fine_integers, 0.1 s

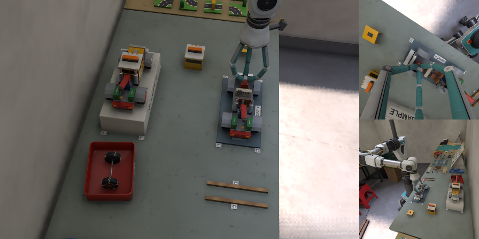R 514 -354 83, 0 0 -100, -27 96 0, 9, tips 0 -10 198, 10 6 199, -10 6 199. Camera 372 553 1016, 22 -58 -79, -92 -39 3
51427,-35443,8285,4290,-31121,11,928,0,-1020,19830,979,560,19870,-1010,578,19904

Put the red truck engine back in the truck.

51462,-35456,8221,4426,-31115,-207,0,0,-250,19568,-420,41,19299,424,-97,19356
